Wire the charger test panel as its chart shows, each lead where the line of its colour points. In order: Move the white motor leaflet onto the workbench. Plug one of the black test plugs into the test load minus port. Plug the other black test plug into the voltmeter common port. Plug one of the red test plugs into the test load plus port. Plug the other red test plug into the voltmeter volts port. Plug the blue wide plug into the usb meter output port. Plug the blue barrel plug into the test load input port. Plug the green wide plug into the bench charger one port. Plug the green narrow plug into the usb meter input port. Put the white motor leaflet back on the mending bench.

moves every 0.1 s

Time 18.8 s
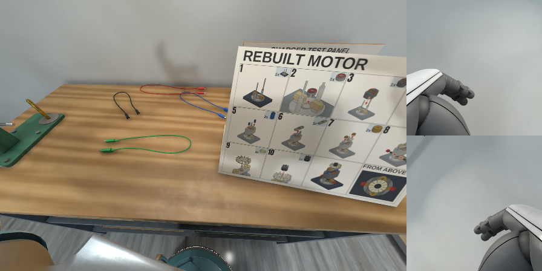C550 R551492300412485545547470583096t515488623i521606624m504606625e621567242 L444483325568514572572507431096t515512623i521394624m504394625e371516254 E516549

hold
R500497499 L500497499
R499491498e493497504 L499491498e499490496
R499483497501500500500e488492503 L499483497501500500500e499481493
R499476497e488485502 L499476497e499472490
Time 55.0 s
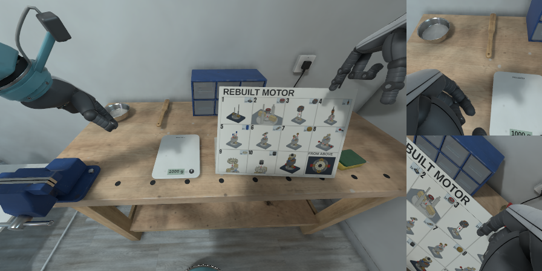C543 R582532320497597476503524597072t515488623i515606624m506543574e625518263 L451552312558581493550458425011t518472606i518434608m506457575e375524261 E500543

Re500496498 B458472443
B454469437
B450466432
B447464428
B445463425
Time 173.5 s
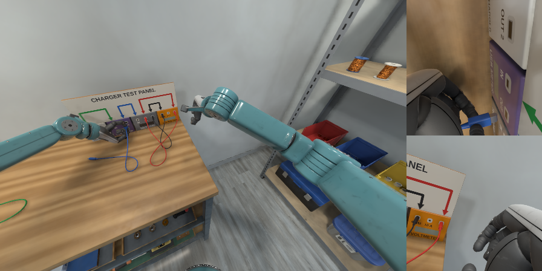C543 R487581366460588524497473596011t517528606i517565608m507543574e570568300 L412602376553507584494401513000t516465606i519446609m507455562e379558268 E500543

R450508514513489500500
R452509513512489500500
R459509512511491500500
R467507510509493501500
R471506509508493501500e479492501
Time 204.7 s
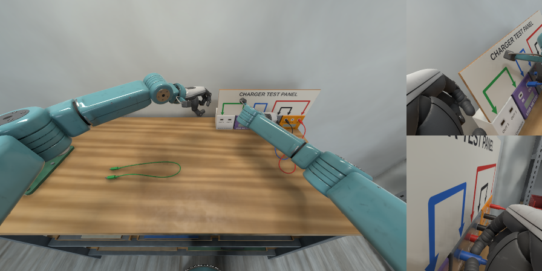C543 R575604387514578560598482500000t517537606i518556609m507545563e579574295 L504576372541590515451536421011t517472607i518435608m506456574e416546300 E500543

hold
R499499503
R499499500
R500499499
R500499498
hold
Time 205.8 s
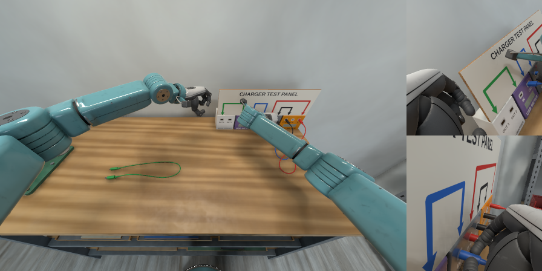C543 R575604386513578561598483501000t518537607i518556609m507545563e581574294 L504576372541590515451536421011t517472607i518435608m506456574e416546300 E500543

hold
hold
hold
R500498500t503522484i506477481 L496495501500499500500
Rt501509495i502490494 L492489503500497500500
R500499501t500499500i500501500 L488483506500495500500
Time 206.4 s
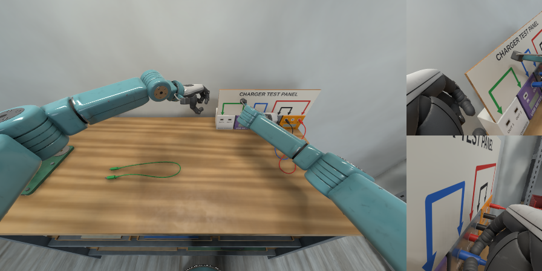C543 R575604386514578561598482501000t518536607i518556609m507545563e580574295 L501573373540590516453536419011t517472607i518435608m506456574e415545300 E500543

R500498501 L486480508500494500500
R499493498t501498500i500502500 L485481508500494500500e494487498
R497486494t501498500i500502500 L486483507500494499500
R492479487500498501500t500495500i499506500m500499502e512495499 L489486505500495500500
R485477481500495501500t499497500i499505499m500499506 L493490504500497500500
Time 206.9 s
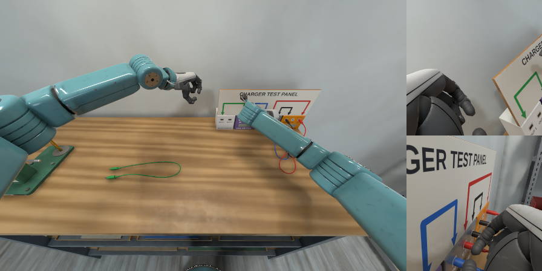C543 R573598384512578561599483502004t519533607i518559609m507544564e583573294 L495565377539590520461536415011t517472607i518435608m506456574e412540299 E500543

R476485477499489501500t499499500i500503499 L496495502
R466495474499484502500i500500499m499500506
R461500472499482502500m499500505
R461502472499482502500m500500504e510507491
R461502473498481502500
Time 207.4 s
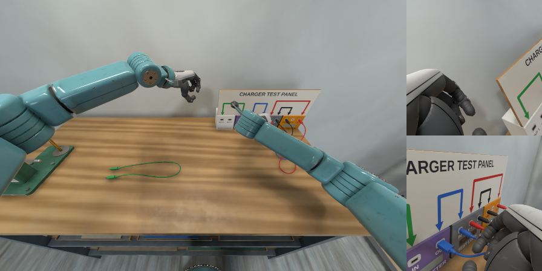C543 R553594368491579561594486532006t518532607i518562608m506543573e590577290 L494564377539590520462536415011t517472607i518435608m506456574e412540299 E500543

R460502474498481502500m500500502
R460502474498481502500
R460501474498481502500e502505497
R460501474498481502500e501503498
R460501474498481501500e498503499
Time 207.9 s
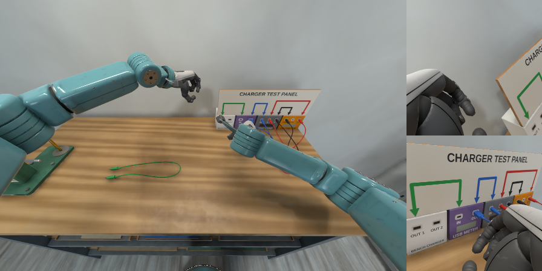C543 R531595354469580551578490562006t518532607i518562608m506543574e591580287 L494564377539590520462536415011t517472607i518435608m506456574e412540299 E500543

R460501473498481501500e496504499
R460501474498481502500e495504500
R460502475498481502500e493504501
R460501474498481501500e491503502
R460501474498481501500e489502503
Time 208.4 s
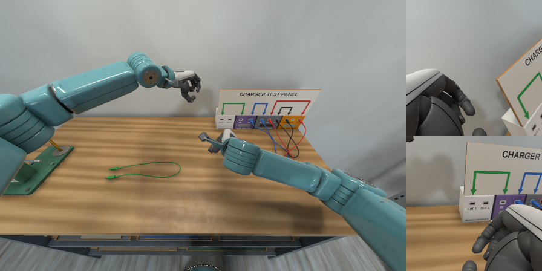C543 R509596339452581535552494585006t518532607i518562608m506543574e588582288 L494564377539590520462536415011t517472607i518435608m506456574e412539299 E500543

R460501475497481501500
R459501475497481501500
R460501475498481500500
R465501478498484500500e486499505
R471500482498486500500
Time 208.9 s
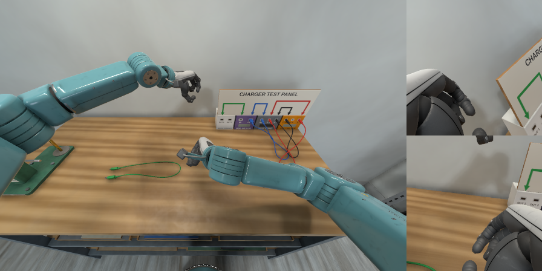C543 R488596326444582514522498598006t518532607i518562608m506543574e580583290 L494564377539590520462536415011t517472607i518435608m506456574e412540299 E500543

R474501484498488500500
R478501486499490500500
R487500492499494500500
hold
R500500500
hold
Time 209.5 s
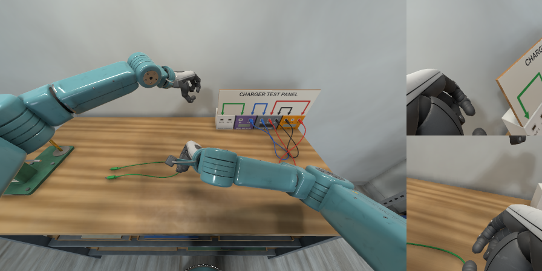C543 R481597321443582506510500600006t518532607i518562608m506543574e575583291 L494564377539590520462536415011t517472607i518435608m506456574e412540299 E500543

B500501501
B501509511
B502524528
R497500500500500500500 B502539544
R495500500 B502547553
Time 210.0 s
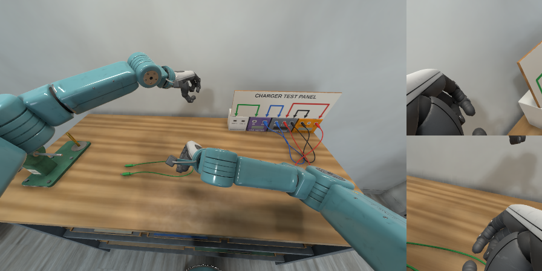C543 R481597320443582506510500600006t518532607i518562608m506543574e574583291 L494564377539590520462536415011t517472607i518435608m506456574e412539298 E500543

B503547552
B503537542
L503500500 B502522525
hold
hold
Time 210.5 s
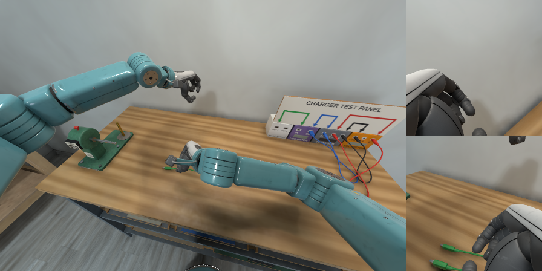C543 R481597321443582506510500600006t518532607i518562608m506543574e576583291 L494564377539590520462536415011t517472607i518435608m506456574e413540299 E500543

hold
hold
hold
hold
hold
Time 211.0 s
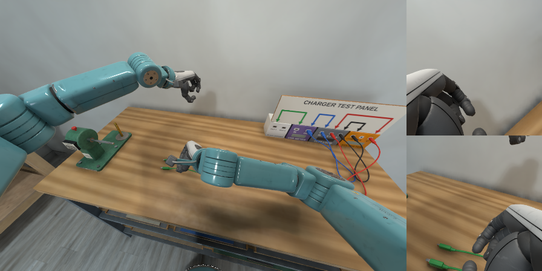C543 R481597321443582506510500600006t518532607i518562608m506543574e575583291 L494564377539590520462536415011t517472607i518435608m506456574e412540299 E500543

R500507500t500496500i500503500
R499514500
R499516499
R500513499500499500500
R500507500
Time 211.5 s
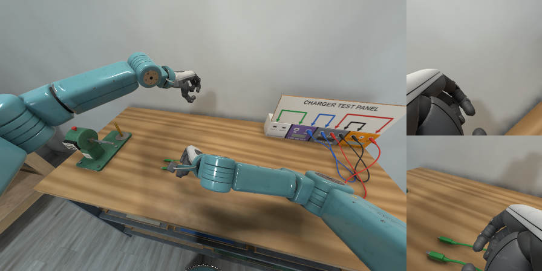C543 R481602320443582505509500600011t518528607i518565608m506543574e576585289 L494564377539590520462536415011t517472607i518435608m506456574e412540299 E500543

hold
hold
R490507505500499500500t500503500i500498500
R480514510500498500500t500504498i501496498m500500499
R472521514500498500500t500502500i500498500m500501500e478502503
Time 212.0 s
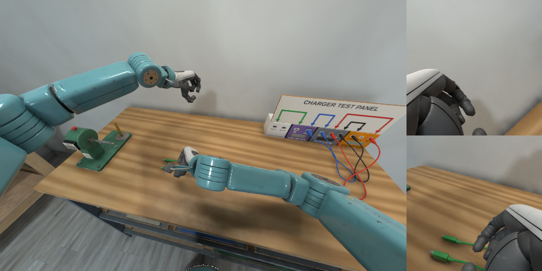C543 R476606322443582504507500600008t518530606i518563608m506543574e573586289 L494564377539590520462536415011t517472607i518435608m506456574e412540299 E500543

R470523515500497500500t500503498i500496498m500500499
R475523512t500508497i501492497m500500497
R483521507500499500500t500500501i500501501m500500501
R490518503500499500500
R495514501i499505502
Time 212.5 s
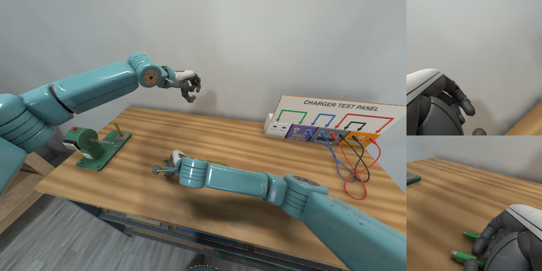C543 R466616327443582502504500600002t518534605i518560607m506543573e563588288 L494564377539590520462536415011t517472607i518435608m506456574e412539299 E500543

R498508500
hold
hold
hold
R500501502t499499499
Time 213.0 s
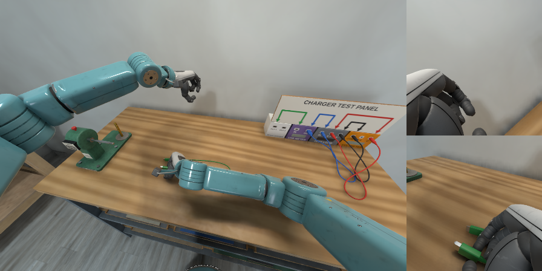C543 R465619327443582502504500600006t518532607i518563608m506543575e563589288 L494564377539590520462536415011t517472607i518435608m506456574e412539299 E500543

R500501504
hold
hold
hold
Rt500499501
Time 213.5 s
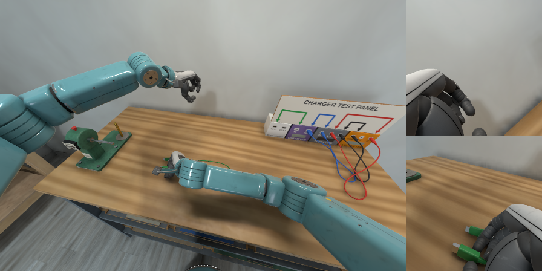C543 R465619328443582502504500600007t517531606i518562607m506543575e563589288 L494564377539590520462536415011t517472607i518435608m506456574e412539299 E500543

Rt500504501i500496501
hold
Rt500504500i500495500
Rt500503500i501495500
Ri501495500
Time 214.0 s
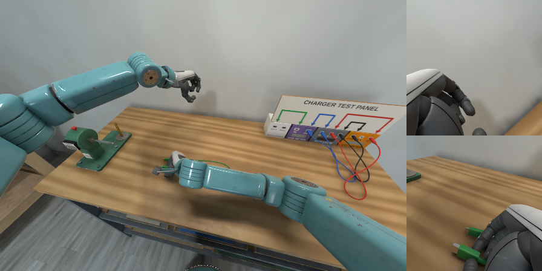C543 R465619328443582502504500600001t518534607i518558608m506543575e563589288 L494564377539590520462536415011t517472607i518435608m506456574e412539299 E500543

Rt500497500i500497500
Rt500501498i500496498m500500499
Rt500506497i501493496m500500497
Rt501509496i502492495
Rt501506498i501495497m500500497
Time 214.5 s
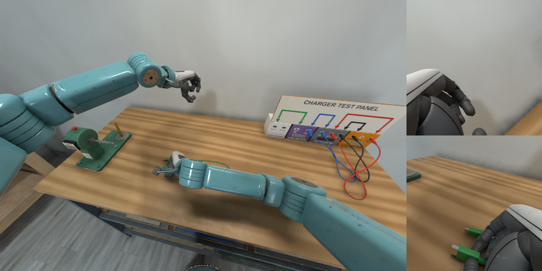C543 R465619328443582502504500600000t518535606i519554608m506543572e563589288 L494564377539590520462536415011t517472607i518435608m506456574e412539299 E500543

Rt500504499i500497499m500500497
Rm500500497
Rm500500497
Ri501495498m500500497
Rt501506497i501494497m500500497
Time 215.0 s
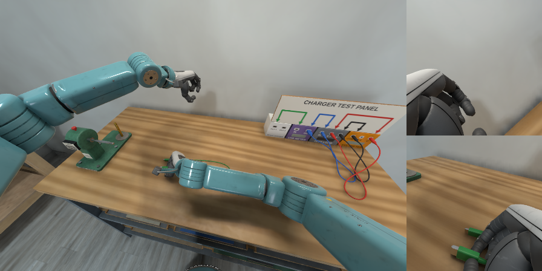C543 R465619328443582502504500600000t518535606i519555608m506544568e563589288 L494564377539590520462536415011t517472607i518435608m506456574e412539299 E500543

R500494500t501507497m500500497 L502503500500501499500
R500483500499501500500t501508496i502493495m500500497e500492506 L506508499501503499500
R503471502497504500500t501505498i501495497e499487510 L510513498502507498500
R508463503493507500500t500503499i500496498m500501498e498485511 L514518496503509496500
R514462505490510501500e498485510 L517522496503511495500
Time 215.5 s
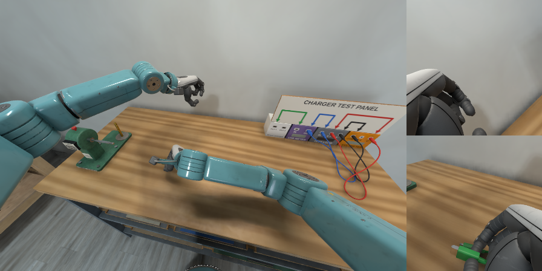C543 R466608329443582501510505599000t518535606i519554608m507544563e562584291 L498569376544588519456539419011t517472607i518435608m506456574e413544299 E500543

R518465506488513501500t501504498i501496498e498486509 L519524496503512495500
R522473507488514501500e501489507 L519524496503512495500
R526482507488514502500e506494504 L519525496503511495500
R530491508487514503500e512499500 L517522497503510495500
R533497508487514504500e517499499 L515520497503509496500
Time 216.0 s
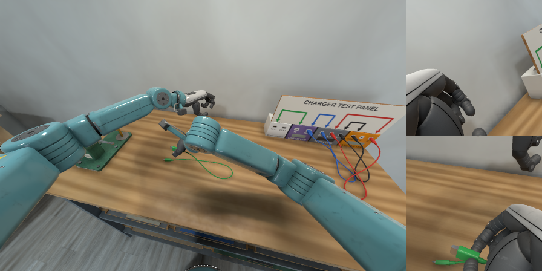C543 R479596332440580497533528590000t518535606i519554608m506545563e565580294 L509581374555583513444548432011t517472607i518435608m506456574e420557299 E500543

R535500508488514504500m500500501e524495500 L512515498502507496500
R535501508489514504500e526496499 L509512498501506497500
R535501508489514505500e523500496 L506507498501504498500
R535502507488514506500 L503503499
R535502507489514506500 L500501500
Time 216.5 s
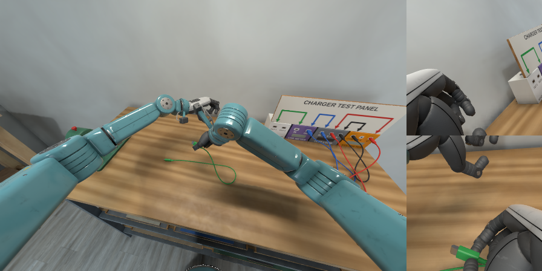C543 R497596337432573498550549571000t518535606i519554608m506545564e577580292 L513586373560579510441552438011t517472607i518435608m506456574e425565299 E500543

R535502508490514507500
R535502508490514508500
R535502507490514508500
R535502507491514508500
R535502507491514508500
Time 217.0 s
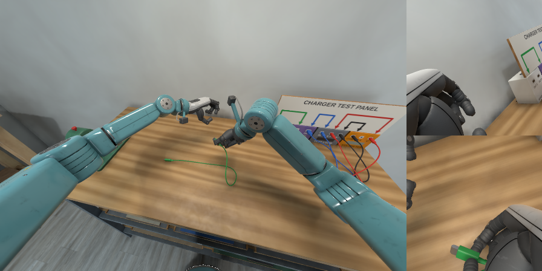C543 R516597341422562504557568546000t518535606i519554608m506545564e588584286 L513587373560580510441552438011t517472607i518435608m506456574e425565299 E500543

R534502507492515509500e521502487
R534502507492515509500
R535502506493514510500
R534502506494514511500
R534502506494514511500
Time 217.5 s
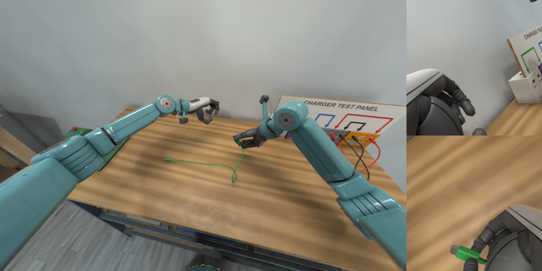C543 R534597345415549518552583520000t518535606i519554608m506545564e598586278 L513587373560580510441552438011t517472607i518435608m506456574e425565299 E500543

R534502507494514511500
R534502507495514511500
R534502506496515511500
R534502506496515511500
R533502506497514512500e507509483
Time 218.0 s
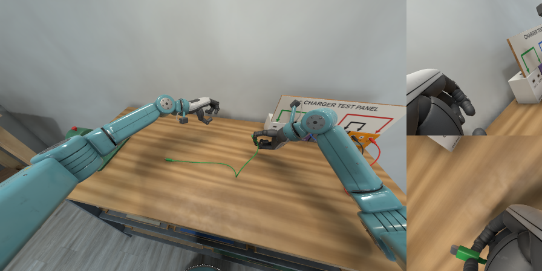C543 R552597349414534538536593500000t518535606i519554608m506545564e606588269 L513587373560580510441552438011t517472607i518435608m506456574e425565299 E500543

R532502506498514512500
R532503505498515512500t500503499
R533502506499515512500
R533503506499515512500
R530504510500513511500
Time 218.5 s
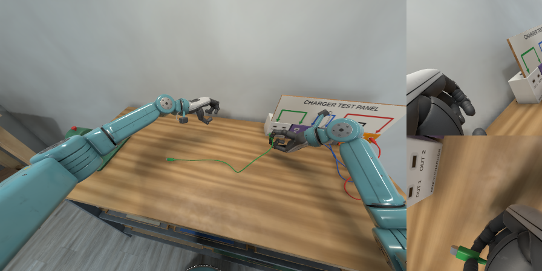C543 R570598353421516559512599490000t518535606i519554608m506545564e609592260 L513586373560580510441552438011t517472607i518435608m506456574e425564299 E500543

R527506516500511509500t501505498i501495497
R520508521500508506500t500504498m500500499
R512508523500504503500t501505498
R506507521t501506497i501494496
R504507518t501505498i501495497
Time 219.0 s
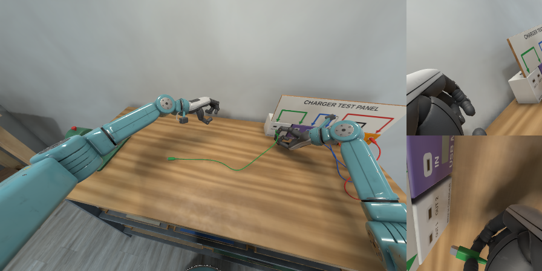C543 R579601364427508568501599489000t518535606i520554608m506545563e606591264 L513586373560580510441552438011t517472607i518435608m506456574e425564299 E500543

R502505513t500504499i500496498
hold
hold
Rt501504498m500500501
hold
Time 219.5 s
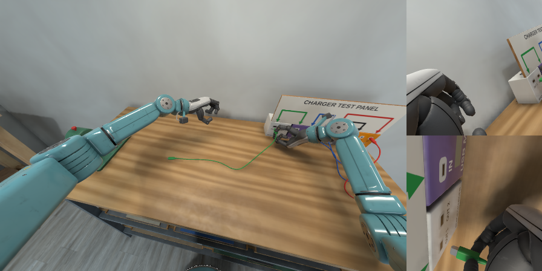C543 R580602367427508568502599489000t517535606i519554608m506545563e605590267 L513586373560580510441552438011t517472607i518435608m506456574e425564299 E500543

hold
hold
hold
hold
hold
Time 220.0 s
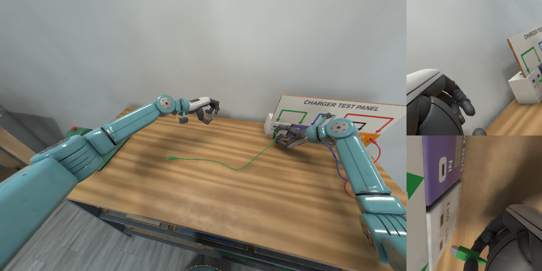C543 R580602367427508568502599489000t518535606i519554608m506545564e605590267 L513586373560580510441552438011t517472607i518435608m506456574e425564299 E500543

R501501502501499498500
R502501504501499497500
R502500505501499498500
R502500505
R501500505
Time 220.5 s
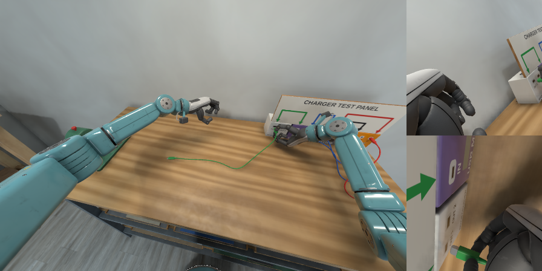C543 R581603369427510567504599491000t518535606i519554608m506545564e605589269 L513586373560580510441552438011t517472607i518435608m506456574e425564299 E500543

R501500505
R501500505
R501500505
hold
hold
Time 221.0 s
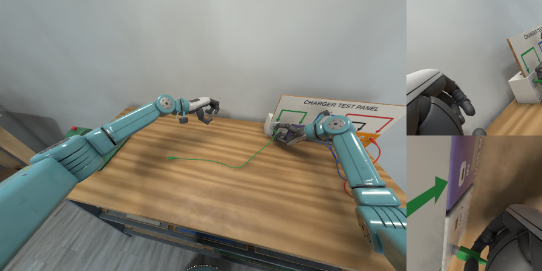C543 R581603371427510567504599491000t517535606i519554608m506545564e604588271 L513586373560580510441552438011t517472607i518435608m506456574e425564299 E500543

Rt501505498i501495497
Ri501494496m500500499
Rt502507497i502493495
R503499501t502508496i502492495
R505499501
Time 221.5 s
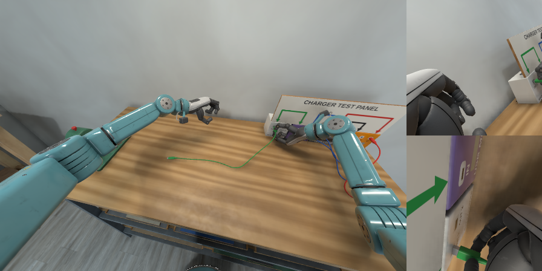C543 R581603371427510567504599491000t517535606i520554608m507545563e604588271 L513586373560580510441552438011t517472607i518435608m506456574e425564299 E500543

hold
hold
hold
hold
hold
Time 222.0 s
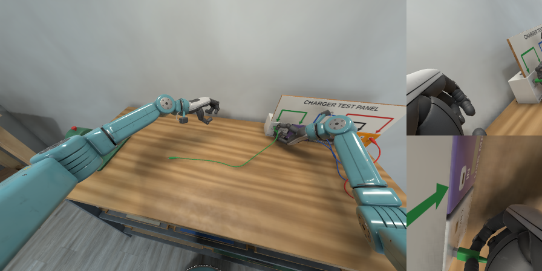C543 R582603371427510567504599491000t517536606i520555608m507545563e604588271 L513586373560580510441552438011t517472607i518435608m506456574e425564299 E500543

hold
hold
hold
hold
hold
R500499501499500500500t503511495i501489493m500500501
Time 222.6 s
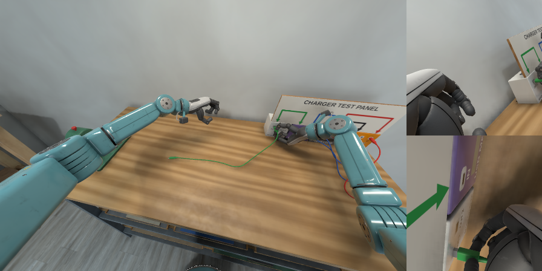C543 R582603371427510567504599491000t517536606i520554608m507545563e604588271 L513586373560580510441552438011t517472607i518435608m506456574e425564299 E500543

R500498501498500500500t504519489i503482486
R501498502t505527481i505476478
R502499503
R502499504t505527481i507475478
R502499505m500501499
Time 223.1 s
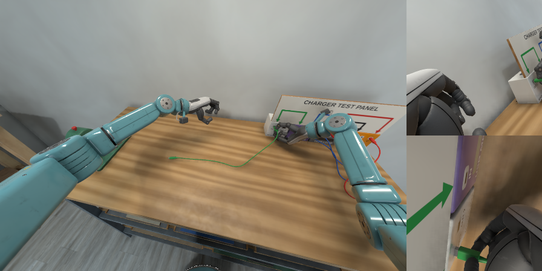C543 R582602372426511567504599489000t518536606i519555608m507545564e604587272 L513586373560580510441552438011t517472607i518435608m506456574e425564299 E500543

R503498505
R503498506
R503498506
R503497506
hold
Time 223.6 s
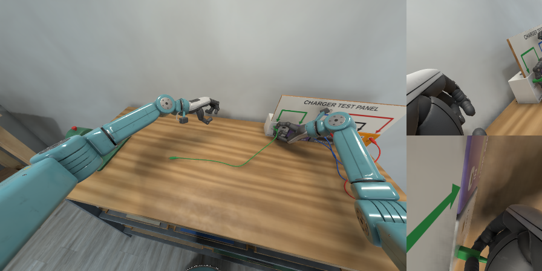C543 R582602373426511567504599488000t517537606i519555609m507545563e604586274 L513586373560580510441552438011t517472607i518435608m506456574e425564299 E500543

hold
Ri507474476
hold
R502498502
R501499500
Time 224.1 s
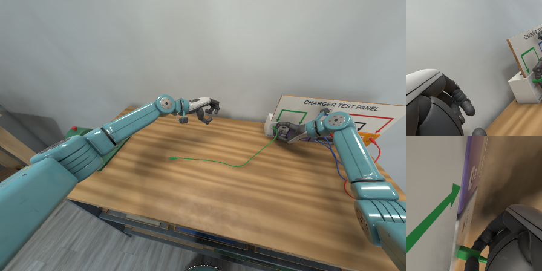C543 R582602373427511567504599488000t517537606i519555609m507545563e604586273 L513586373560580510441552438011t517472607i518435608m506456574e425564299 E500543

R501500499
R500500498
R500500498500500500500
R500500498
hold
hold
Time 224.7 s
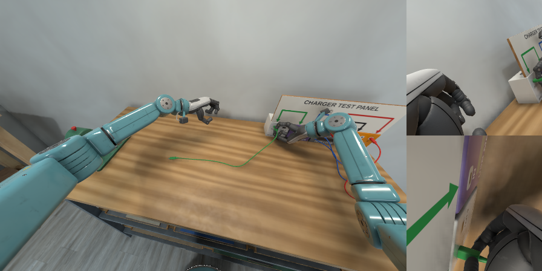C543 R582602372427511567504599489000t518537606i519555609m507545563e604587272 L513586373560580510441552438011t517472607i518435608m506456574e425564299 E500543

R500500499t502514492i503485490 L494498497498497502500
Rt499500500i500499500 L488496495497494503500
R501500500t500499500i500501500 L485495493496493503500
R502499500t500498500i499502500 L485496493495492502500
R506497495t501498499i500502499 L483495492494491502500
